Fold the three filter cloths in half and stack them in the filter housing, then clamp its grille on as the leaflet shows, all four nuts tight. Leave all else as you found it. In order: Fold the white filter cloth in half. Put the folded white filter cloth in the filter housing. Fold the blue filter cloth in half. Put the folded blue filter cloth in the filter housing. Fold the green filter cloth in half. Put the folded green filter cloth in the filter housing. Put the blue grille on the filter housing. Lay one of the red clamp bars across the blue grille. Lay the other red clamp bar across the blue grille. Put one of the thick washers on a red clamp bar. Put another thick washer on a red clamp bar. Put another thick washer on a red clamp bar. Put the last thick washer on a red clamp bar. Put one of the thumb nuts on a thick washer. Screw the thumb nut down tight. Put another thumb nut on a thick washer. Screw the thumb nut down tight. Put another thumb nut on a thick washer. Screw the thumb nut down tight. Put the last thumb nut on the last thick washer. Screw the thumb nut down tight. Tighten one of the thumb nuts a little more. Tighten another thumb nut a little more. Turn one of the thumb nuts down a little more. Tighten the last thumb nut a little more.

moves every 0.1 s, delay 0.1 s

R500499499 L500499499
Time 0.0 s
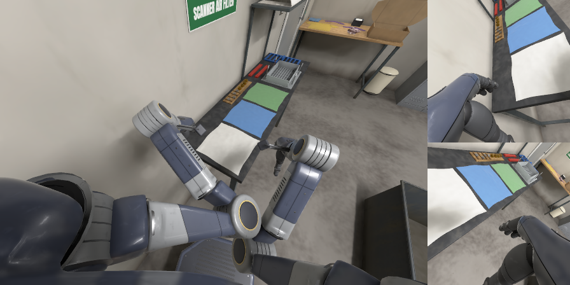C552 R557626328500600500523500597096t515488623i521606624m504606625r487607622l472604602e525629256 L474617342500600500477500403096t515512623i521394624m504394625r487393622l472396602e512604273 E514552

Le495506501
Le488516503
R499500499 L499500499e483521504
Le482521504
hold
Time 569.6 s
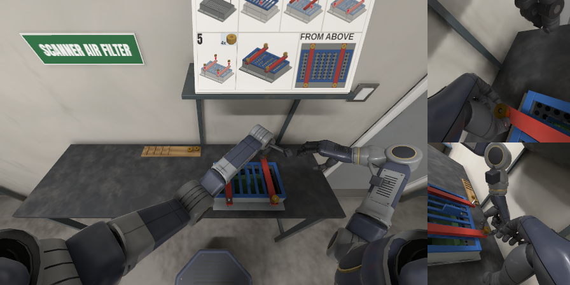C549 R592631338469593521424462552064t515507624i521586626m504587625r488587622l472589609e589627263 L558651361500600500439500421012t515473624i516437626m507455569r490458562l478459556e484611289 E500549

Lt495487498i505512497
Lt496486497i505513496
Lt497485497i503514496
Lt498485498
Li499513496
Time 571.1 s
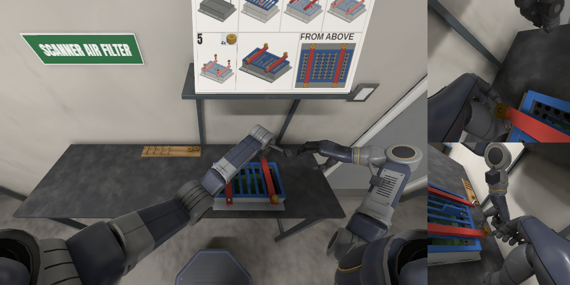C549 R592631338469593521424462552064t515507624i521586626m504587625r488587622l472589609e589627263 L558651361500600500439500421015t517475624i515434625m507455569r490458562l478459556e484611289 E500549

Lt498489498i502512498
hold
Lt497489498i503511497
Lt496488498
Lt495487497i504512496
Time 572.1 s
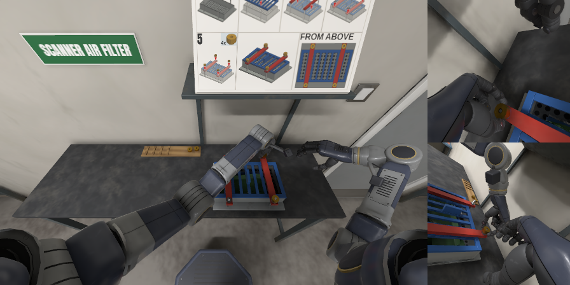C549 R592631338469593521424462552064t515507624i521586626m504587625r488587622l472589609e589627263 L558651361500600500439500421007t505470624i526440626m506455569r490458562l478459556e484611289 E500549

Lt495500500i503500499
Lt496502500i504498500
Lt500504500i500496500
Lt507507500i493493500
L499499499t514508500i486493500
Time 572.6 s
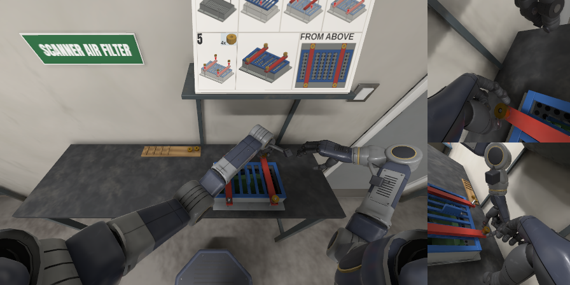C549 R592631338469593521424462552064t515507624i521586626m504587625r488587622l472589609e589627263 L558651361500600500439500421008t500470624i531438626m506455569r490458562l478459556e484611289 E500549

Lt516506500i486495500
Lt511501499i491500499
Lt505494499i497507499
Lt501488498i500512498
Lt500488498i501512498
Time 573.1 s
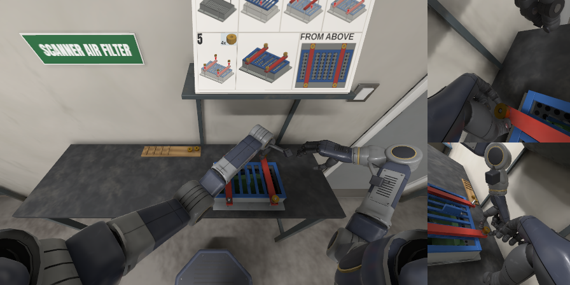C549 R592631338469593521424462552064t515507624i521586626m504587625r488587622l472589609e589627263 L558651361500600500439500421015t517475624i515435625m507455569r490458562l478459556e484611289 E500549

Lt498489498i502511498
Lt497489498i503511497
Lt496489498i504511497
Lt495488497i504512496
Lt495487497i504512496
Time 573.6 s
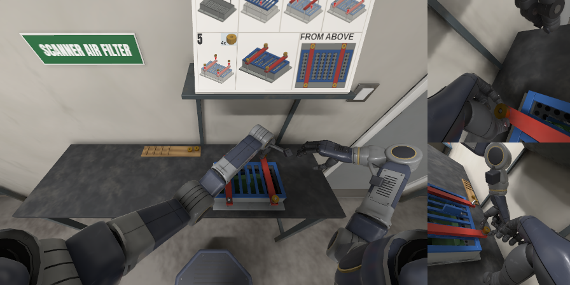C549 R592631338469593521424462552064t515507624i521586626m504587625r488587622l472589609e589627263 L558651361500600500439500421012t513473624i519437626m506455569r490458562l478459556e484611289 E500549

Lt496486498i504513497
Lt497485498i503513497
Lt499485498i502513497
Lt501486498i499513496
Lt496499500i503502500
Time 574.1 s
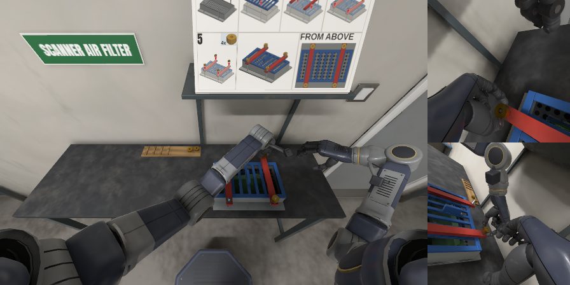C549 R592631338469593521424462552064t515507624i521586626m504587625r488587622l472589609e589627263 L558651361500600500439500421004t503467624i528441626m506455569r490458562l478459556e484611289 E500549

Lt495502500i504499500
Lt497503500i502497500
Lt504506500i497494499
Lt512508500i489492500
Lt516507500i485494500
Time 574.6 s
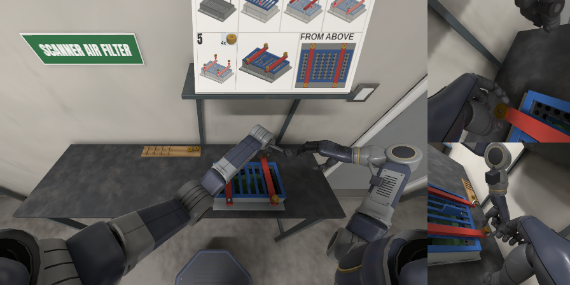C549 R592631338469593521424462552064t515507624i521586626m504587625r488587622l472589609e589627263 L558651361500600500439500421013t505473624i526435625m506455569r490458562l478459556e484611289 E500549

Lt513503500i488498500
Lt507497499i495504499
Lt503490498i500510498
Lt500487498i501513498
Lt498489498i502511498
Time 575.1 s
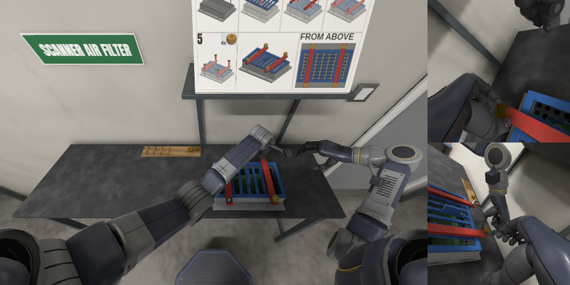C549 R592631338469593521424462552064t515507624i521586626m504587625r488587622l472589609e589627263 L558651361500600500439500421013t517474624i515436625m507455569r490458562l478459556e484611289 E500549

Lt497489498i502511497
Lt497489498i503511497
Lt496488497i504511496
Lt495487497i505512496
Lt495486498i505513497
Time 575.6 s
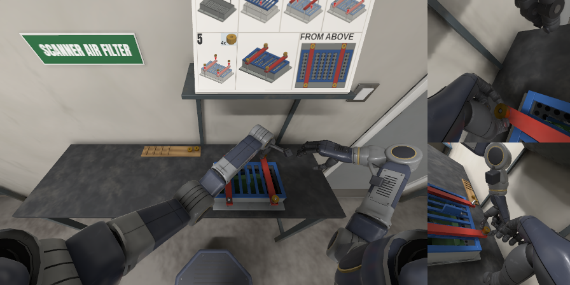C549 R592631338469593521424462552064t515507624i521586626m504587625r488587622l472589609e589627263 L558651361500600500439500421012t513473624i519437626m506455569r490458562l478459556e484611289 E500549

Lt496485498i503513497
Lt498485498i501514497
hold
Lt497498499i503503499
Lt495501500i504500499
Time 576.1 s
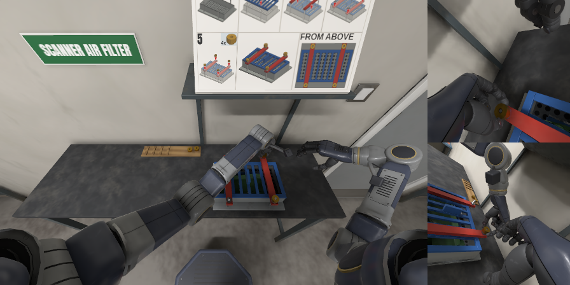C549 R592631338469593521424462552064t515507624i521586626m504587625r488587622l472589609e589627263 L558651361500600500439500421004t503468624i528441626m506455569r490458562l478459556e484611289 E500549

Lt496502500i504498499
Lt501505500i499495500
Lt509507500i492493500
Lt515508500i486493500
Lt515505500i486496500
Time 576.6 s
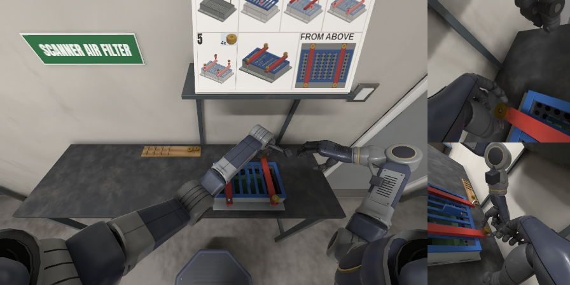C549 R592631338469593521424462552064t515507624i521586626m504587625r488587622l472589609e589627263 L558651361500600500439500421013t505474624i526435625m506455569r490458562l478459556e484611289 E500549

Lt509499500i492501500
Lt504492499i498508499
Lt501488498i501513498
Lt498489498i501512498
Li502511497
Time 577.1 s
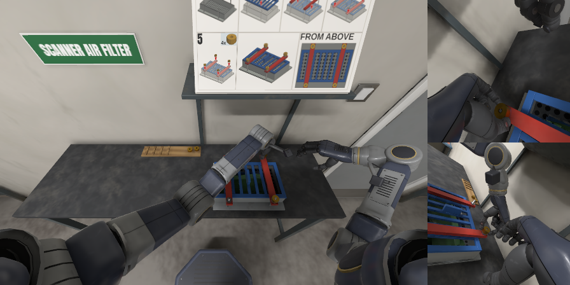C549 R592631338469593521424462552064t515507624i521586626m504587625r488587622l472589609e589627263 L558651361500600500439500421012t516473624i515437626m507455569r490458562l478459556e484611289 E500549

Lt497489498i503511497
Lt497488497i504511496
Lt496487497i505511496
Lt495486497i504512496
Lt496486498i504513497
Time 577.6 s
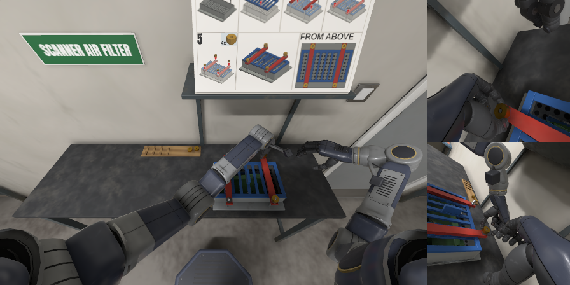C549 R592631338469593521424462552064t515507624i521586626m504587625r488587622l472589609e589627263 L558651361500600500439500421011t511473624i521437625m506455569r490458562l478459556e484611289 E500549

Lt497485498i502514497
Li501514497
Lt496496500i503504500
Lt496499500i504501499
Lt496501500i504499499
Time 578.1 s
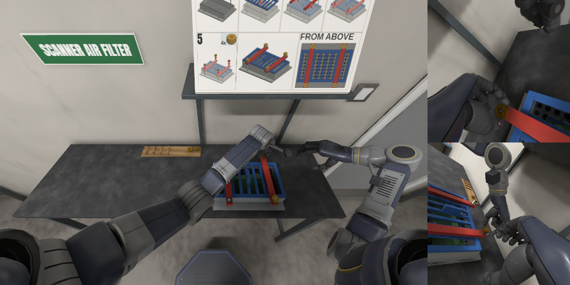C549 R592631338469593521424462552064t515507624i521586626m504587625r488587622l472589609e589627263 L558651361500600500439500421004t501468624i529441626m506455569r490458562l478459556e484611289 E500549

Lt499503500i501497500
L499500498t505507500i494493500
Lt512508500i487492500
Lt516507500i485494500
Lt512502500i490499500
